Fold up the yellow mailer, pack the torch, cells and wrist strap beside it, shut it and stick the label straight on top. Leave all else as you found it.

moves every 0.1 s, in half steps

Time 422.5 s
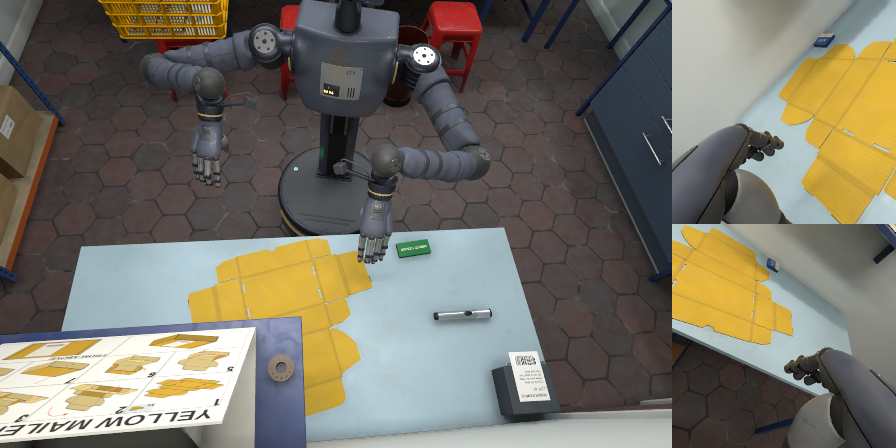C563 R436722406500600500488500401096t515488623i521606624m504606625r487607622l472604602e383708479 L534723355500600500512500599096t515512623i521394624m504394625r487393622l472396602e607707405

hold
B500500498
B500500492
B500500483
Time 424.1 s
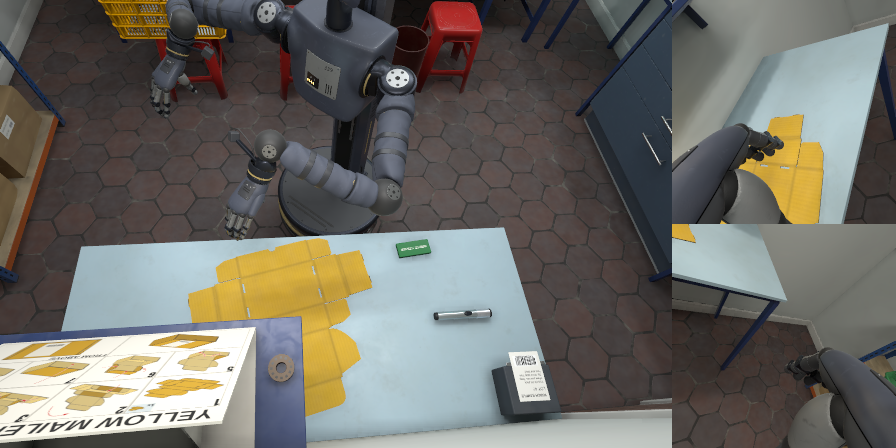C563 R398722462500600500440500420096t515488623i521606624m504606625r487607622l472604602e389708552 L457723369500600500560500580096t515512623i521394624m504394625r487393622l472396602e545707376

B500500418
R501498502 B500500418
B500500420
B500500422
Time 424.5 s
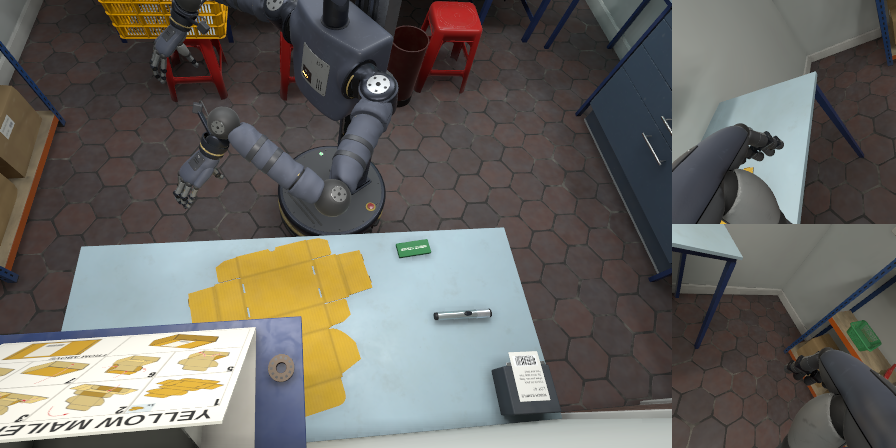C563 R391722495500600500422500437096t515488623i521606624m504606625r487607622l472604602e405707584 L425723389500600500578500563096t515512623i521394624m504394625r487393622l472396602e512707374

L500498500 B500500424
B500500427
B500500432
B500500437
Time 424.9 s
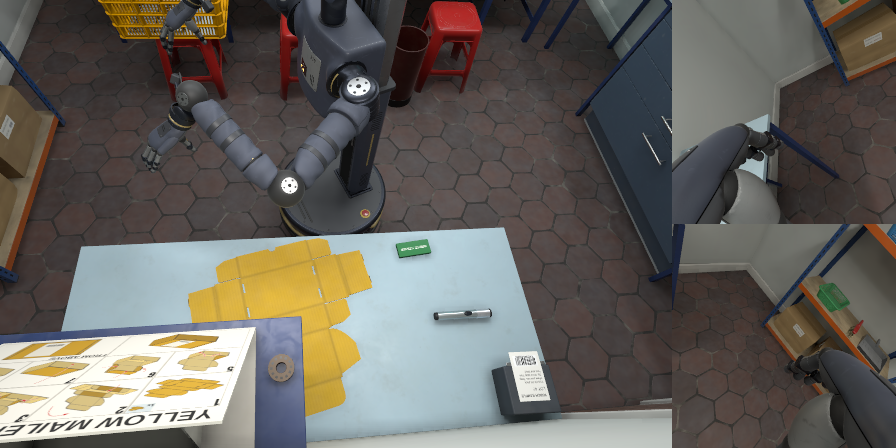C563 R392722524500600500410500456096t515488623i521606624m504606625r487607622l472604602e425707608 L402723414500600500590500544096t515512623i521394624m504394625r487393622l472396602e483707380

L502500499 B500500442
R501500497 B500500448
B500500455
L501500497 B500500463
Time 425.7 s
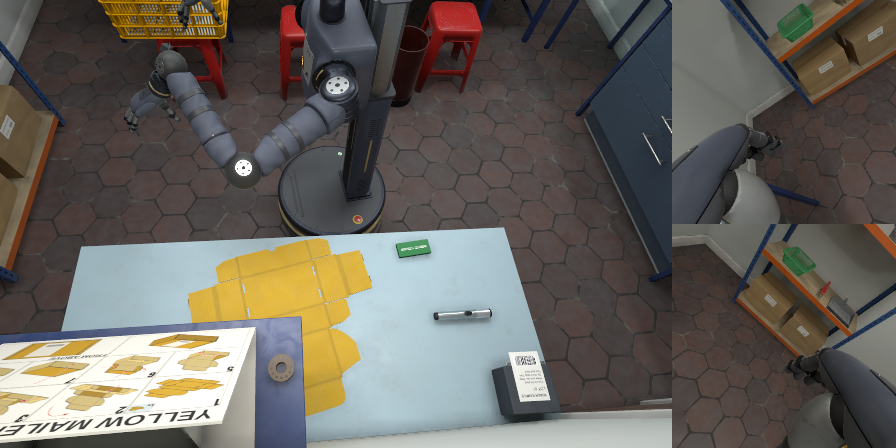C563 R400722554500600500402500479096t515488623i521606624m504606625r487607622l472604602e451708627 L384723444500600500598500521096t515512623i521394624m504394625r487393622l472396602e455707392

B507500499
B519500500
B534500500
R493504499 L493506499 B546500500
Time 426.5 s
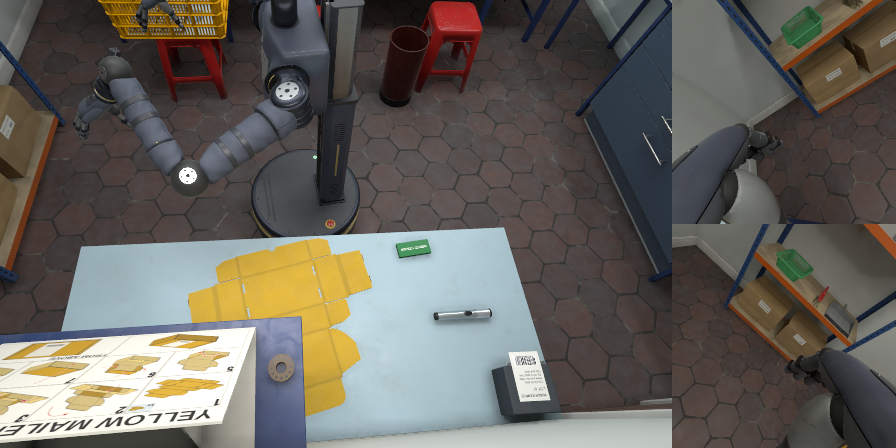C563 R365722546500600500402500479096t515488623i521606624m504606625r487607622l472604602e420708620 L349723437500600500598500521096t515512623i521394624m504394625r487393622l472396602e423707385

B543500499
B531500499
B517500500
B505500502
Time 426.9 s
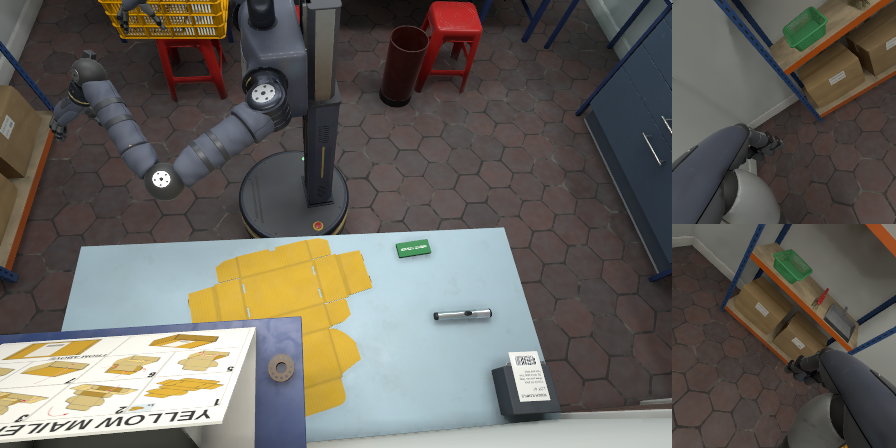C563 R353723544501600500402501479096t515488623i521606624m504606625r487607622l472604602e406708617 L337723434501600500598499521096t515512623i521394624m504394625r487393622l472396602e409707382

B499500507
B499500515
B500500523
R495502496 B500500530
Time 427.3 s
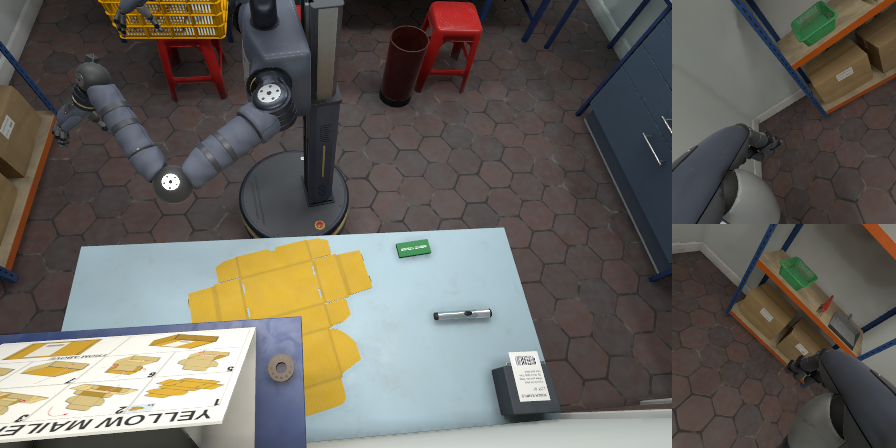C563 R352722538500600500403500474096t515488623i521606624m504606625r487607622l472604602e401708614 L341723428500600500597500526096t515512623i521394624m504394625r487393622l472396602e413707380

L500502496 B500500537
B500500544
B500500550
B500500556
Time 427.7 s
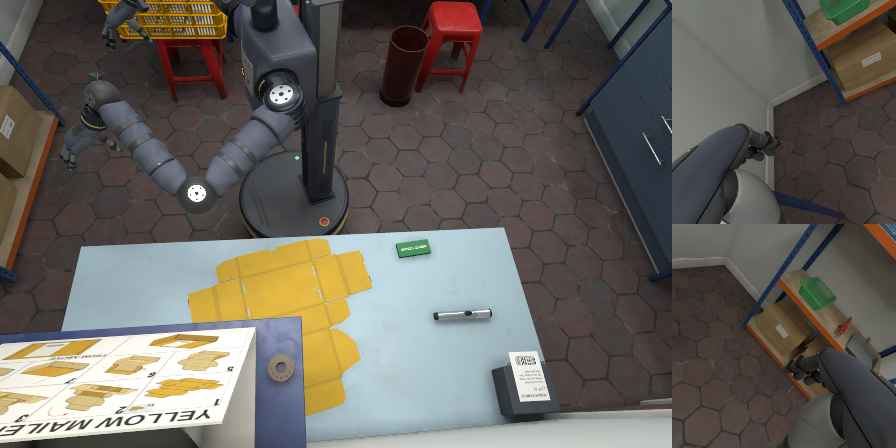C563 R347722520500600500408500461096t515488623i521606624m504606625r487607622l472604602e386708603 L352723409500600500592500539096t515512623i521394624m504394625r487393622l472396602e429707372

R499500498 B500500561
L502500499 B500500566
B500500570
L502498499 B500500574
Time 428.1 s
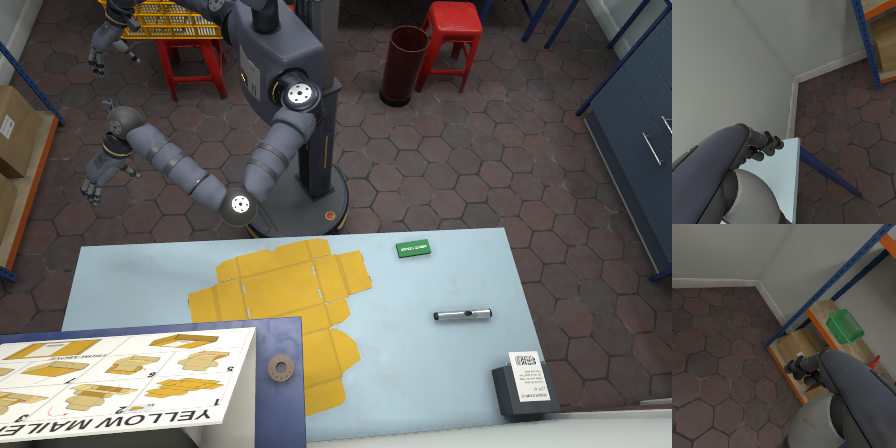C563 R345722492500600500418500443096t515488623i521606624m504606625r487607622l472604602e366708583 L373723385500600500582500557096t515512623i521394624m504394625r487393622l472396602e455707366

B500500577
B500500579
L502500499 B500500581
R502498499 B500500582
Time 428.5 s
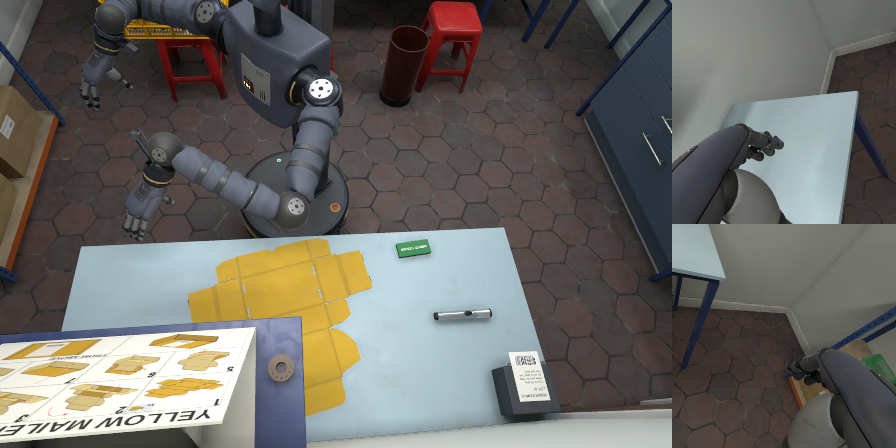C563 R348722465500600500432500427096t515488623i521606624m504606625r487607622l472604602e348708554 L398723366500600500568500574096t515512623i521394624m504394625r487393622l472396602e487707364

B500500583
B500500582
B500500581
B500500579
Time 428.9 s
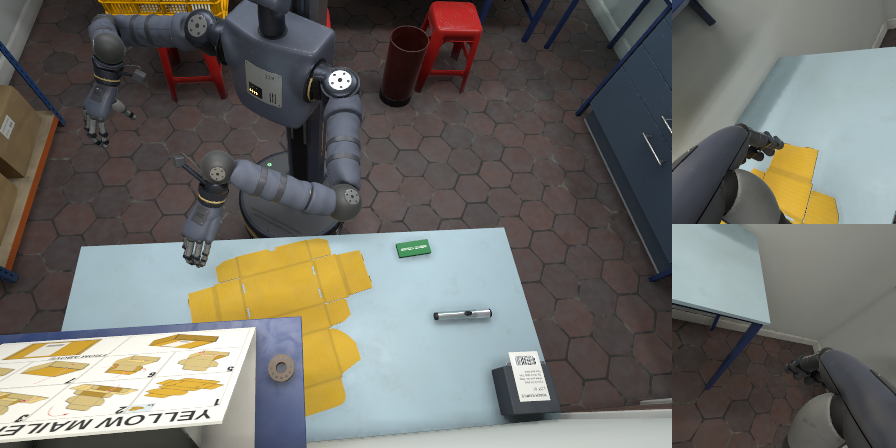C563 R362722430500600500455500410096t515488623i521606624m504606625r487607622l472604602e337708520 L438723349500600500544500590096t515512623i521394624m504394625r487393622l472396602e519707371

B500500576
B500500573
B500500569
B500500565
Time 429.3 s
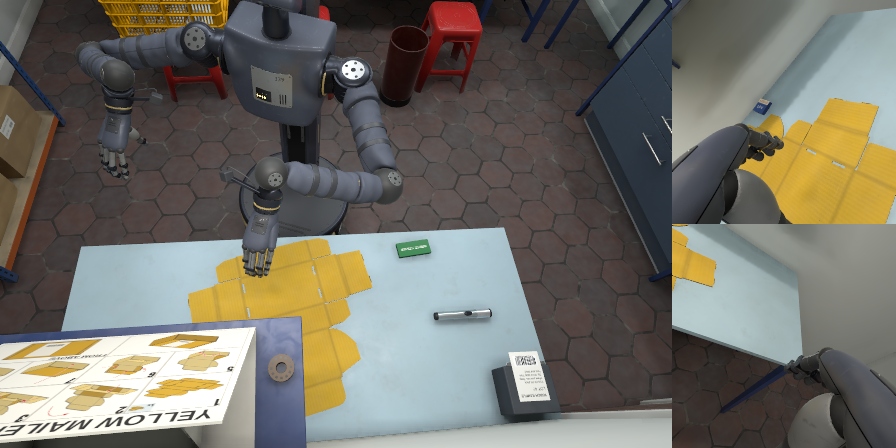C563 R379722407500600500476500403096t515488623i521606624m504606625r487607622l472604602e335708488 L471723345500600500524500597096t515512623i521394624m504394625r487393622l472396602e546707384

B500500559
L498500501 B500500553
R498500501 B500500547
B500500541
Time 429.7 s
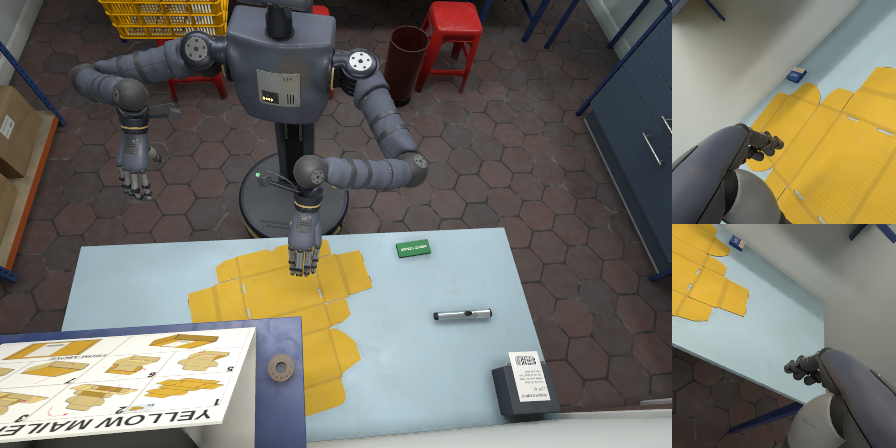C563 R393722394500600500490500400096t515488623i521606624m504606625r487607622l472604602e338708465 L492723345500600500510500600096t515512623i521394624m504394625r487393622l472396602e564707398

L498498501 B500500534
R499500503 B500500527
B500500520
R498500501 L497500499 B500500512
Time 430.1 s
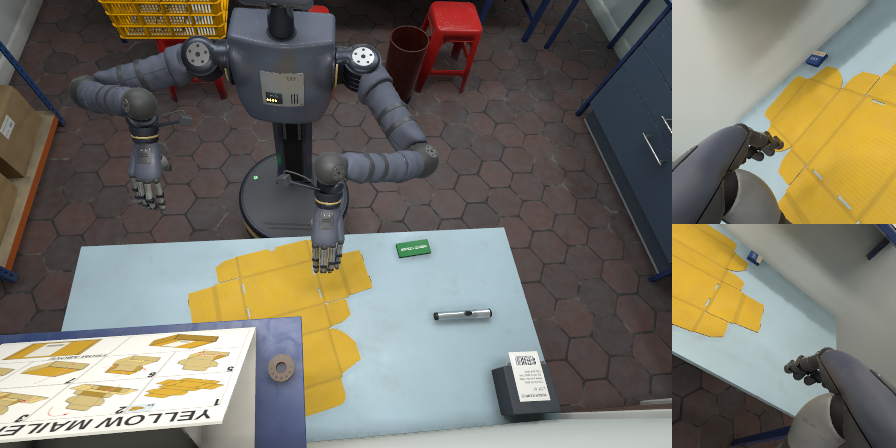C563 R402722387500600500500500400096t515488623i521606624m504606625r487607622l472604602e341708453 L506723348500600500500500600096t515512623i521394624m504394625r487393622l472396602e572707406

R498500501 B500500505
hold
hold
hold
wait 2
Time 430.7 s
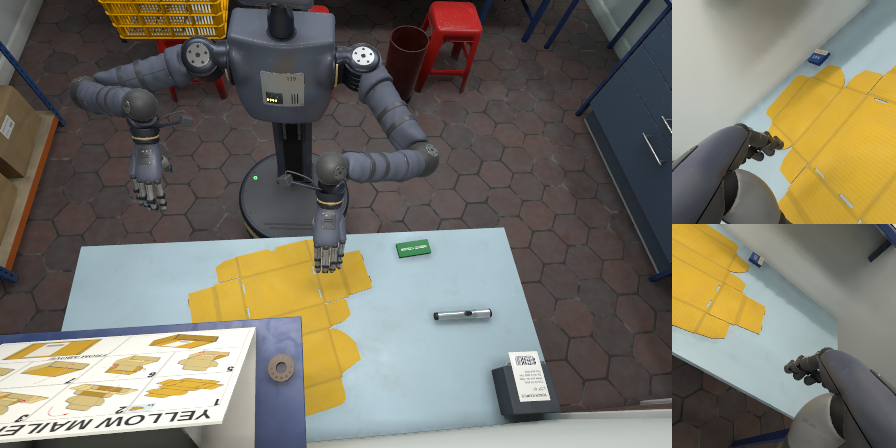C563 R403722387500600500500500400096t515488623i521606624m504606625r487607622l472604602e342708452 L506723348500600500500500600096t515512623i521394624m504394625r487393622l472396602e572707406

L500502500
R500502500e498488508 Le502494504
Re496478514 Le505490504
Re495472516 Le505488504
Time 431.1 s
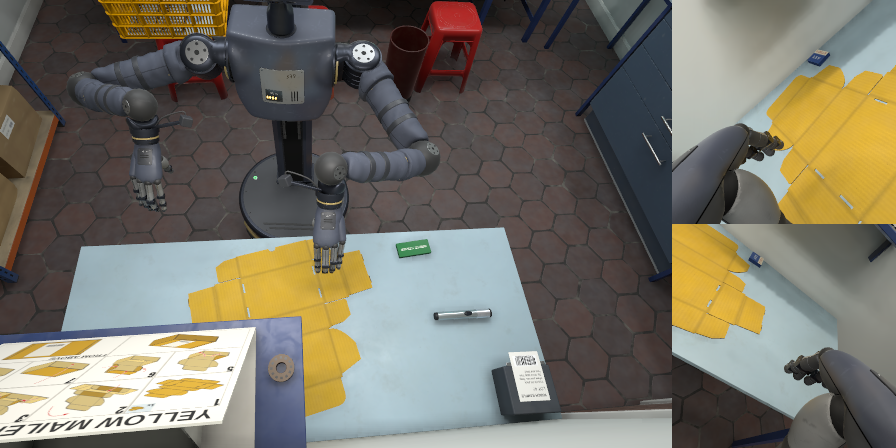C563 R402722387500600500500500400096t515488623i521606624m504606625r487607622l472604602e341705454 L506723348500600500500500600096t515512623i521394624m504394625r487393622l472396602e572706407

Re495470516 Le506488506
Re496466518 Le504482507
Re496464518 Le505482509
Re496460518 Le505480509
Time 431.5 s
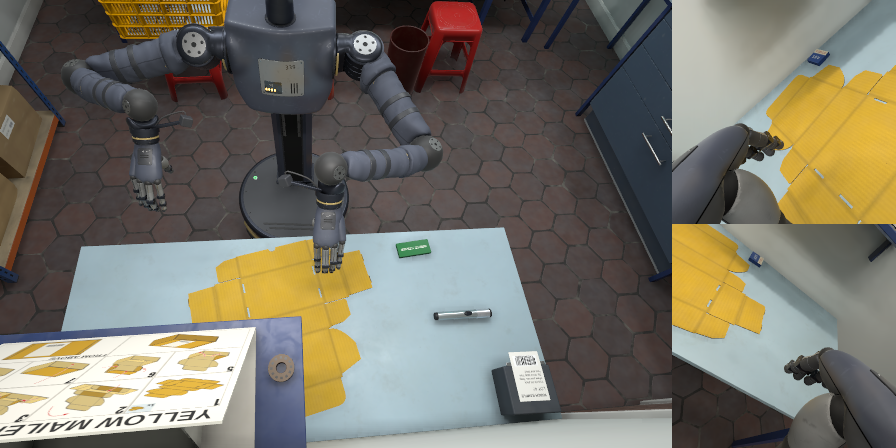C563 R402722387500600500500500400096t515488623i521606624m504606625r487607622l472604602e340698457 L506723348500600500500500600096t515512623i521394624m504394625r487393622l472396602e573702408

Re497460515 Le505480509
Re496462514 Le505480509
Re498462513 Le504480507
Re498464510 Le504480507
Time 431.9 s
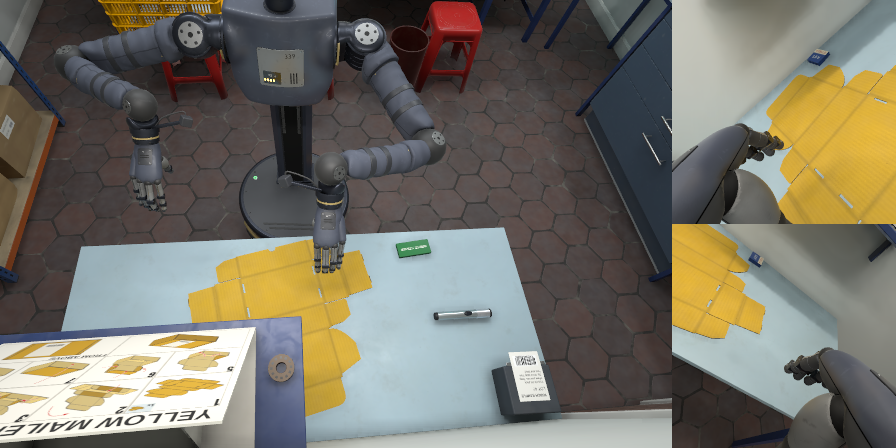C563 R402722387500600500500500400096t515488623i521606624m504606625r487607622l472604602e340690460 L506723348500600500500500600096t515512623i521394624m504394625r487393622l472396602e574698410

Re499470507 Le504482507
R500498500e499474507 L500498500e503484505
Re500478504 Le500486504
hold
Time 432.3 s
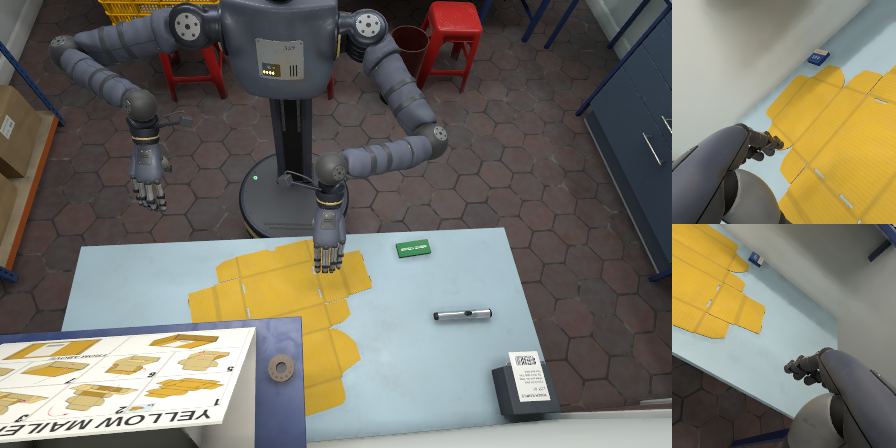C563 R402722387500600500500500400096t515488623i521606624m504606625r487607622l472604602e339684462 L506723348500600500500500600096t515512623i521394624m504394625r487393622l472396602e575694411

Re501490502 Le501494502
hold
hold
hold
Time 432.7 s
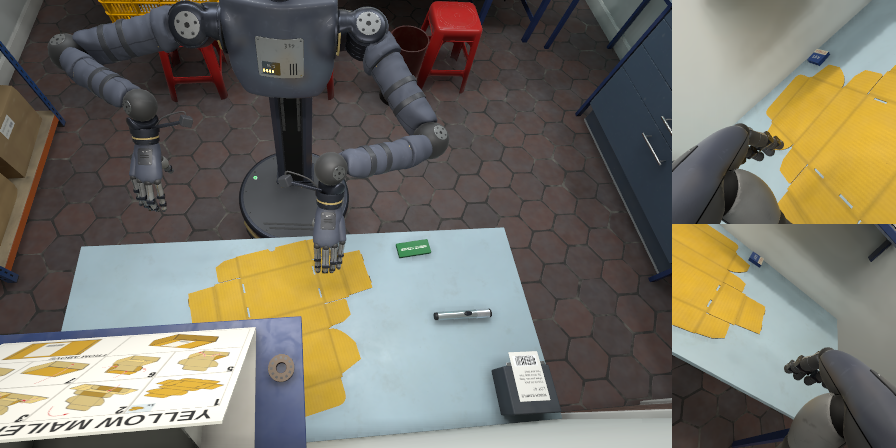C563 R402722387500600500500500400096t515488623i521606624m504606625r487607622l472604602e339682462 L506723348500600500500500600096t515512623i521394624m504394625r487393622l472396602e575693412

hold
B500500501
B501500510
B503500524
L503500501 B504500535
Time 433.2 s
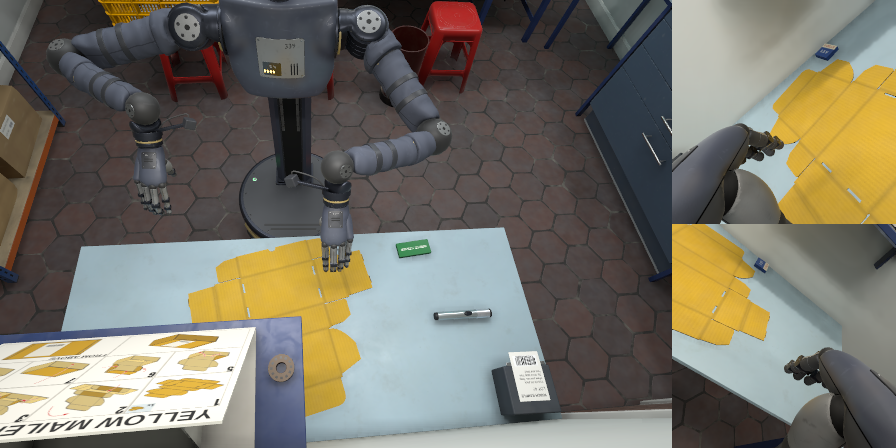C563 R406722384500600500503500400096t515488623i521606624m504606625r487607622l472604602e340682457 L510723348500600500497500600096t515512623i521394624m504394625r487393622l472396602e577693414

R505498497 B504500532
B502500518
R497500504
hold
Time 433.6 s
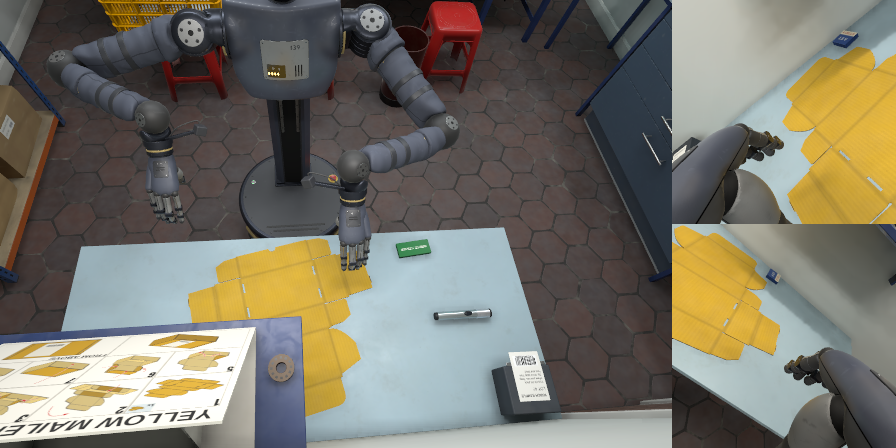C563 R413722379500600500509500400096t515488623i521606624m504606625r487607622l472604602e343683447 L520723350500600500490500600096t515512623i521394624m504394625r487393622l472396602e583693420

hold
L501500497
hold
hold
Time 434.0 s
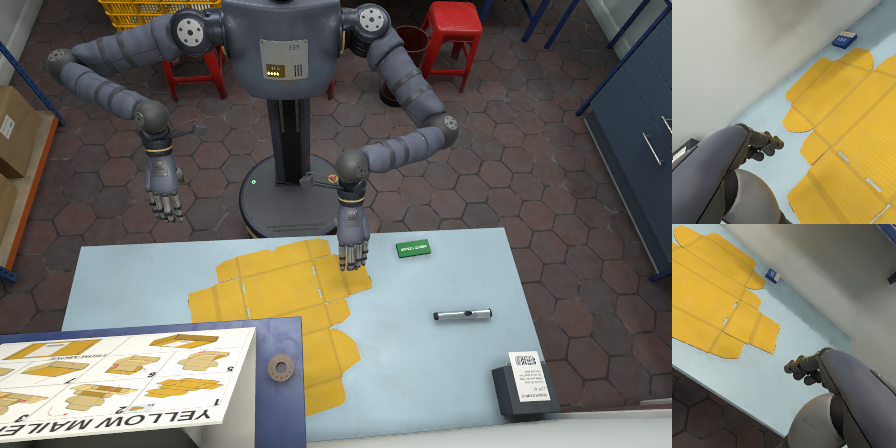C563 R413722379500600500509500400096t515488623i521606624m504606625r487607622l472604602e343682448 L520723349500600500491500600096t515512623i521394624m504394625r487393622l472396602e582693420

hold
R513514461501496502500 L503518494504496498500
R528528421503494505500 L509538484506490494500
R537536403506492506500 L511548478508488494500
